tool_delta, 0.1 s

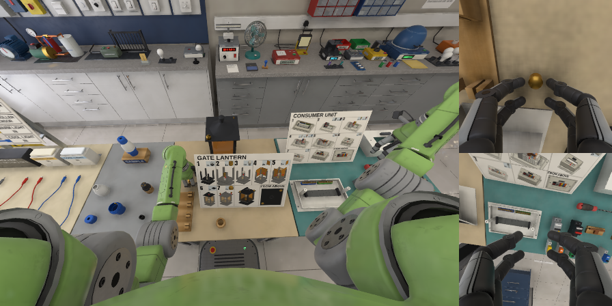R 589 485 323, -1 100 0, 97 0 23, 39, tips 18 -27 147, 18 28 146, -18 28 146, -18 -28 146. L -201 780 346, 11 99 1, -9 0 100, 33, tips 18 24 146, 18 -25 147, -18 -24 147, -18 24 146. Base. Head -2 56. Camera 798, 0 83 56, 100 0 0

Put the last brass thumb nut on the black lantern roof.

R500500500500500500501m500500500r500501500 L500500500500500500499t500500500i500502500m500501500r500499500 B500500500
